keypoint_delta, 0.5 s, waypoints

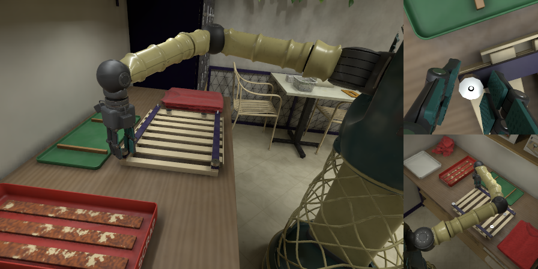R -222 394 576, 0 100 0, 64 0 77, 36. Base. Camera 457, 4 49 87, 100 -8 0

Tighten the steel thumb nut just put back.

R501500500552500490445500511 B500500500
